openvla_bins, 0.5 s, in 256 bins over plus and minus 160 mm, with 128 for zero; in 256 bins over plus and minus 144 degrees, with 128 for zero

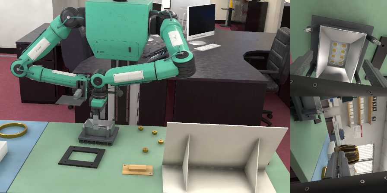R -348 -1 1881, -13 35 -93, 5 -93 -36, 4. L -210 115 1708, -5 93 36, -13 35 -93, 110. Base. Camera 805, 4 -93 -35

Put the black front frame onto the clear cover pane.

132 128 124 128 128 128 1 106 51 103 128 128 128 255 128 128 128
